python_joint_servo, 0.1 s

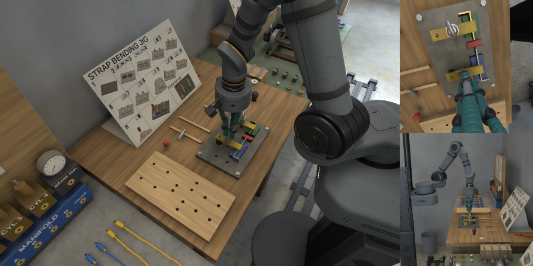R joints -36 65 26 135 -8 24 38, 412 -36 98, -3 1 -100, -95 -31 3, 13. Torso joints 862. Base. Camera 298 487 741, 25 -58 -77, -93 -37 -2
arm.servo_j([-0.627, 1.135, 0.457, 2.352, -0.132, 0.419, 0.672])
arm.gripper.move(0.013)
torso.move(0.862)
base.move(0.000, 0.000, 0.000)

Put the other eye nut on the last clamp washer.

arm.servo_j([-0.651, 1.176, 0.451, 2.366, -0.098, 0.387, 0.805])
arm.gripper.move(0.006)
